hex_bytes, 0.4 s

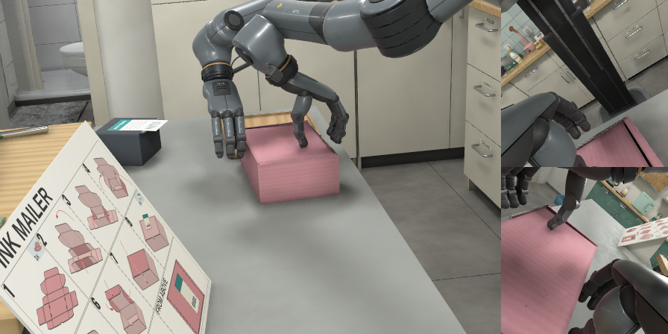R -67 477 1412, 0 100 -2, 13 -2 -99, 35, tips 17 22 124, 26 73 124, 6 73 124, -15 72 121. L 100 449 1349, 1 100 -1, -97 1 -26, 49, tips 17 -14 123, 27 -79 124, 6 -80 125, -16 -81 121. Base. Camera 1321, -2 35 94, 100 7 0

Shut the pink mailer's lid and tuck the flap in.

800800800800800800C258018367FA7FD7E18008007E28008037F18007FE7FC6ED8018047F17597F4806804800800800800800800800800800800800800
